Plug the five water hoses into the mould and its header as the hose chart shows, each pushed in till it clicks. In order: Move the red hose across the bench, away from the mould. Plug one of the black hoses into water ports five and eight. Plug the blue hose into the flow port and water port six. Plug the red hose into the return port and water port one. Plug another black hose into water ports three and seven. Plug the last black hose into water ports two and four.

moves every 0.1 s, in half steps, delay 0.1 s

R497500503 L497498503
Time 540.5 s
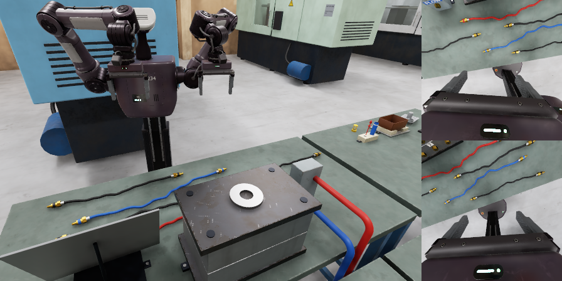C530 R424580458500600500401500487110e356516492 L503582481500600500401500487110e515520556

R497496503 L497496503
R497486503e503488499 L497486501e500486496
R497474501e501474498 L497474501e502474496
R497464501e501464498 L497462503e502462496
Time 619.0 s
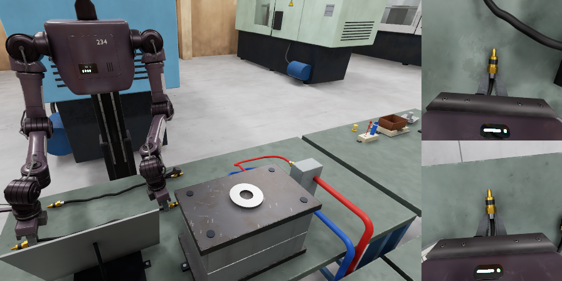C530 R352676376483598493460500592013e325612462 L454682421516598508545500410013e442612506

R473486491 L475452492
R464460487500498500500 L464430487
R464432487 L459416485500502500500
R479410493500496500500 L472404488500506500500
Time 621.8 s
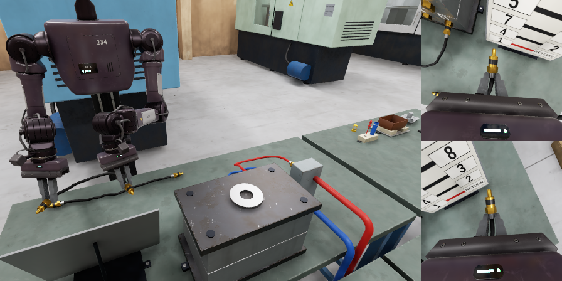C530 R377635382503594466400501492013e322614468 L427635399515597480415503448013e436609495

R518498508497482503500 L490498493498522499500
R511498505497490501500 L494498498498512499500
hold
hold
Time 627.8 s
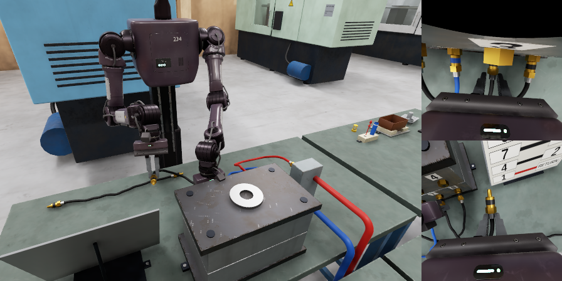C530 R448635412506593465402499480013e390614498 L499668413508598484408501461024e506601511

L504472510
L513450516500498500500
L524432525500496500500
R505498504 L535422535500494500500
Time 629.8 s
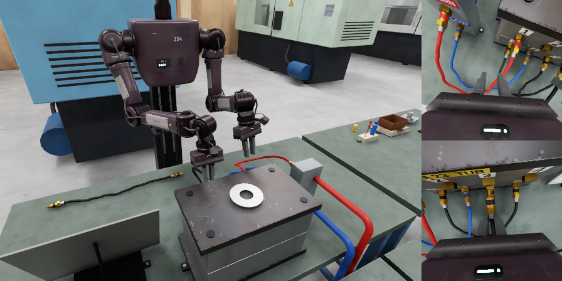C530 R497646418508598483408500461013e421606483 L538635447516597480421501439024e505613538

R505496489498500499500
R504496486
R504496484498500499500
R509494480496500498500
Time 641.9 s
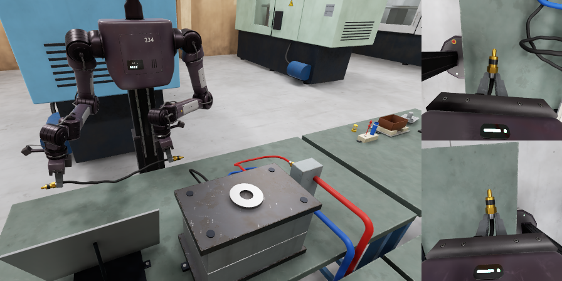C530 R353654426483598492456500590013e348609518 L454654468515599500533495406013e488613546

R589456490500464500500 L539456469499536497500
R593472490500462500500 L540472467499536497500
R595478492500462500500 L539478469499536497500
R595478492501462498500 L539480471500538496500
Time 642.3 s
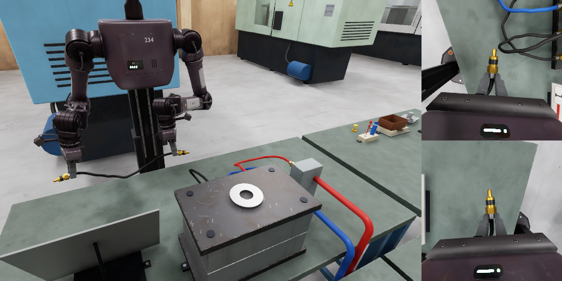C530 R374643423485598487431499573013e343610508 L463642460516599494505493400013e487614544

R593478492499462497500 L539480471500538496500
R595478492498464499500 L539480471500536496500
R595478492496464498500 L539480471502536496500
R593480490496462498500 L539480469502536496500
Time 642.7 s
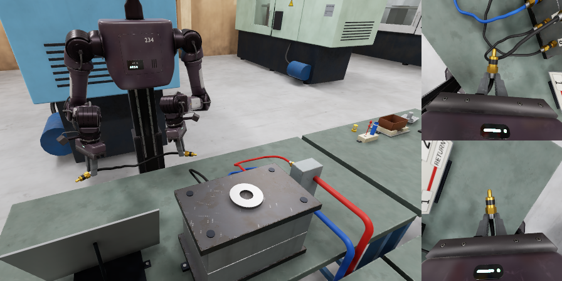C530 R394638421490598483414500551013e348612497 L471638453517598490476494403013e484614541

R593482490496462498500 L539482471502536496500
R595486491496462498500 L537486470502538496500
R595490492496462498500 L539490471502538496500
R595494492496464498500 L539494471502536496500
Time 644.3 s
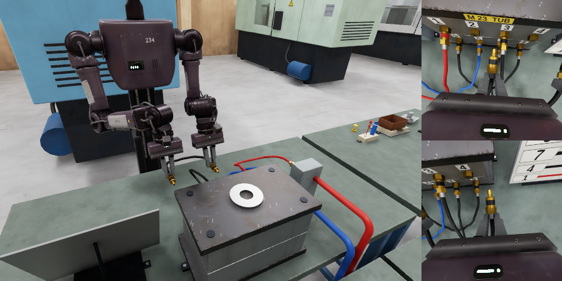C530 R462635413511597477408501460013e385610476 L499635429514595472408502461013e478613528

hold
hold
R496500500 L498498499
R494500499
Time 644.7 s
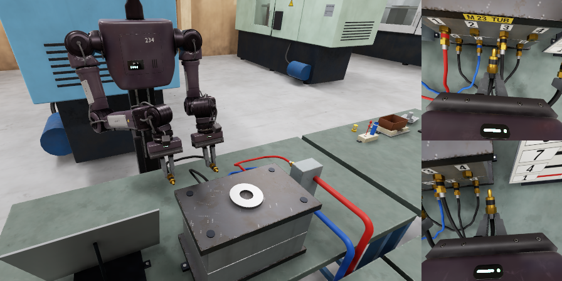C530 R462635413511597477408501460013e385610476 L499635429514595472408502461013e478613528

hold
hold
hold
B500503500
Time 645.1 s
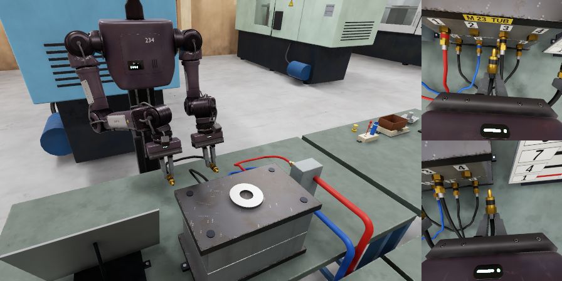C530 R461635413511597477408501460013e385610476 L499635429514595472408502461013e478613528

B500513500
B500526500
L507500505 B500534500
B500532501
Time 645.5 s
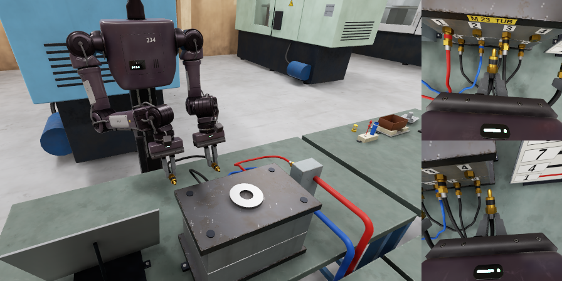C530 R466635415511597477408502461013e394610480 L504634431514595472408502461013e486613531

B500520501
hold
hold
hold
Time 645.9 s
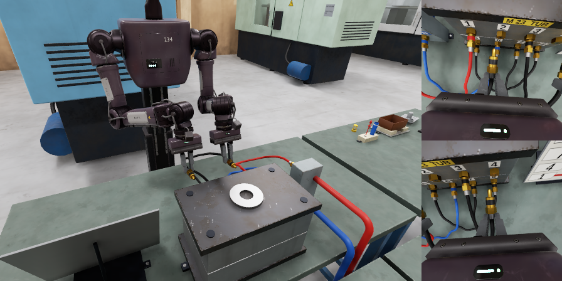C530 R477635420510597477408500460013e398610482 L514635436513595471408501460013e492613533

hold
hold
hold
hold
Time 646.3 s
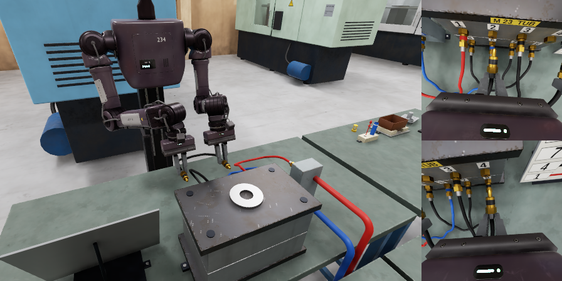C530 R474635418511597477408501460013e398610481 L511635434514595472408502461013e491613533

hold
hold
hold
hold
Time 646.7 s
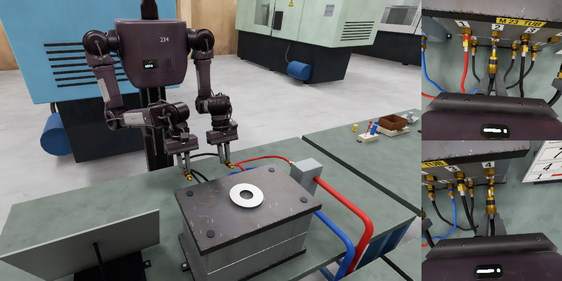C530 R475635419511597477408501460013e398610482 L512635435514595472408501461013e491613533

hold
R504512495502500501500 L504512495504500502500
R507526488504500502500 L505526487507500505500
R509538478506500502500 L508538477510500507500
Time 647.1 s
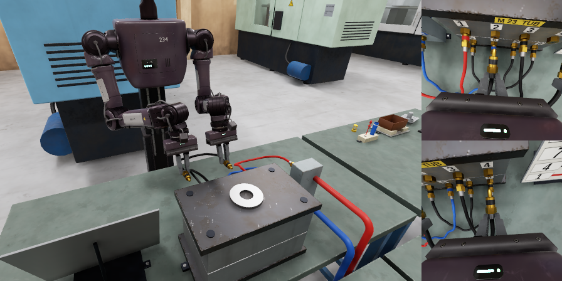C530 R475637418510597478408501460013e400609481 L512637434513596474408502461013e491613531

R510542472506500502500 L507542473512500507500
R508534475504500502500 L507534475510500507500
R506522481502500501500 L505520483505500504500
R503510488 L505508489
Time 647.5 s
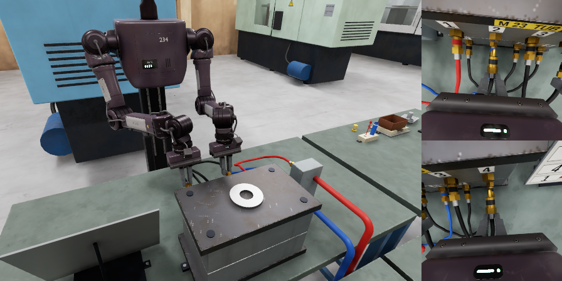C530 R478645412508598482408500460013e403607478 L514645428508598482408500461013e492611524

R502500494500500500500 L502502494
R502498494 L503498493
R505498489 L505498489
R504498484 L504498486
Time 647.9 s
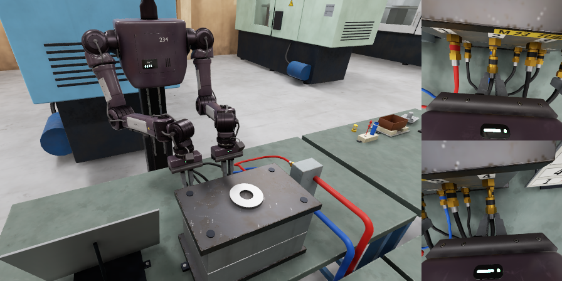C530 R478646410508598482408500460013e404607477 L515646426507598481408500461013e493610522

R505498483 L504498484
R505498483498500499500 L508498482498500499500
R508498475496500498500 L511496474
R512498466494502498500 L515498465494498498500
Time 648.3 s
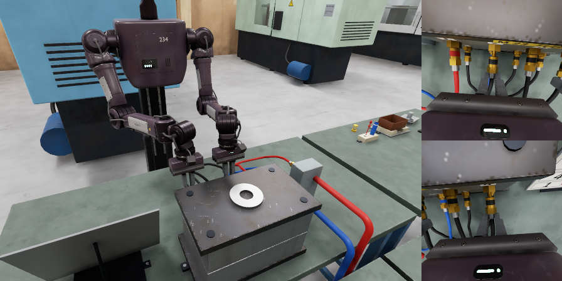C530 R480646407508598482408500460013e407605475 L516646424507598482408500461013e494609519

R516498461 L517498460493498497500
R519498456493502495500 L520496454
R517498455 L519496451490500498500
R516500457493500495500 L518496453
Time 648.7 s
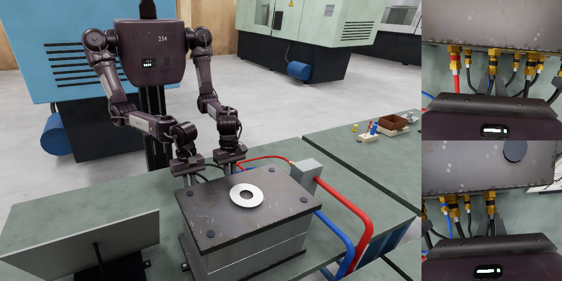C530 R481646405508598481408500460014e410602471 L517646422508598483408501461013e496606515

hold
hold
hold
hold
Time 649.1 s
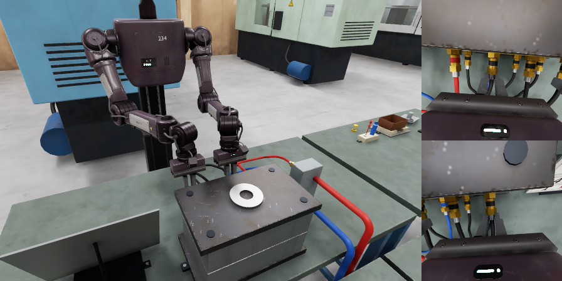C530 R481646405507598482408499460013e410601471 L517646421508598483408500461013e497606514

R507500479494500498511 L509498480494500498511
R500500496496500498500 L502498496498500499500
R497500501498500499500 L500498500
R497500501 L498498499
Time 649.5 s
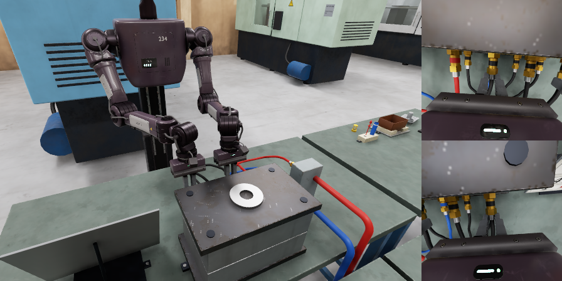C530 R481646405507598483408499460013e409603472 L517646421507598484408500461015e496607515

L499496502
R496494500496500498500 L499492502
R490472502 L504472506494500498500
R481454509496500498500 L508452517492500494500
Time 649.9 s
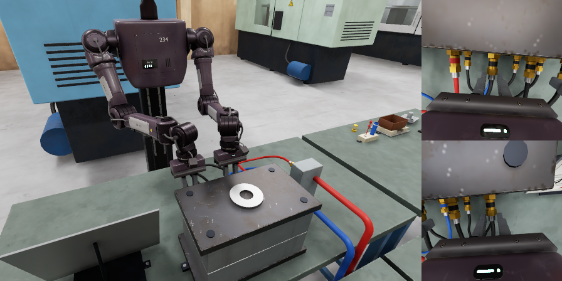C530 R481646404507598482408499460024e408604473 L518646420507598483408500461024e495608517

R460442522491500496500 L510442543486500492500
R444446539487500495500 L507446566482500490500
R437458541482500492500 L510456569479500489500
R441470531476500490500 L515468563474500489500
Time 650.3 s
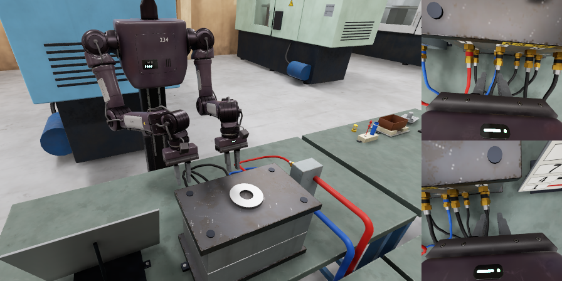C530 R472634410511596474408500460024e396610480 L520634430514595471408501461024e492613531

R444476524472500488500 L519476558474500489500
R446478518471500487500 L521478552477500492500
R454482515475500487500 L518480545481500494500
R466486514482500490500 L512484533484500496500
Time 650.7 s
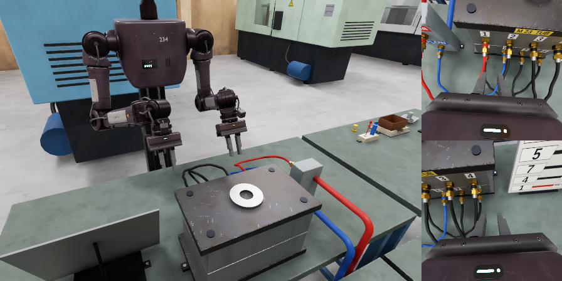C530 R461629415518588457408499460024e378612483 L524629442519588456408501461024e490615545

R483490510491500496500 L505492519
L501498507498500499500
R500500500
hold
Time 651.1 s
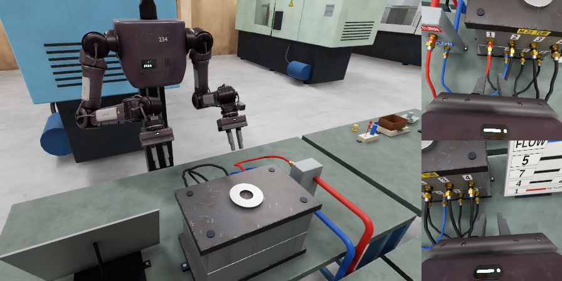C530 R457627417522584450408500460024e368611483 L525627446521584450408500461024e487615552

hold
hold
R498498506 L496498505
R499498506 L498498506
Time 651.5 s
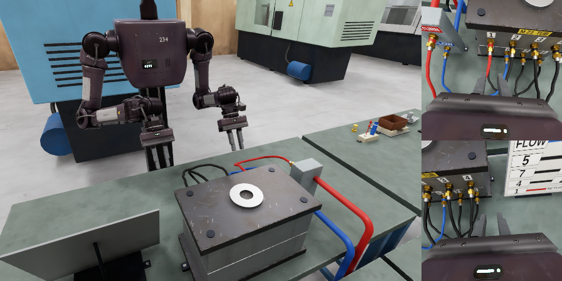C530 R457628417522584450408500460024e368611483 L526627446521584450408500461024e487615552

hold
hold
hold
hold
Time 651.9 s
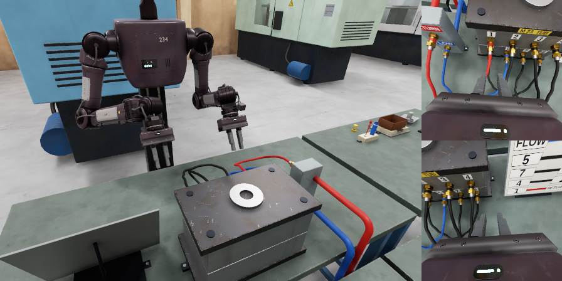C530 R457627417522584450408500460024e368611483 L526627447521584450408500461024e487615552

hold
hold
hold
hold
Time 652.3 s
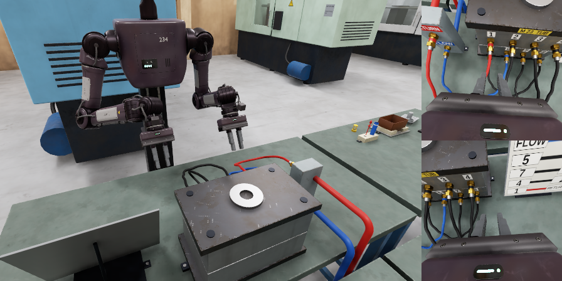C530 R457627417522584450408500460024e368611483 L525627447521584450408500461024e487615552

hold
hold
hold
hold
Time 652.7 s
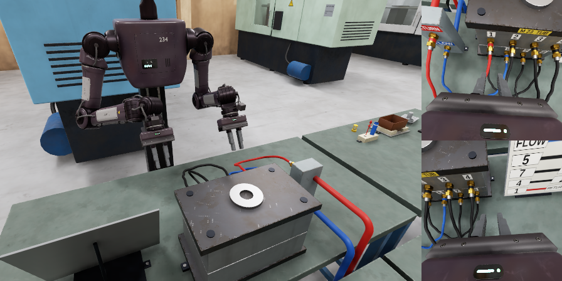C530 R457627417522584450408500460024e368611483 L525627447521584450408500461024e487615552

done
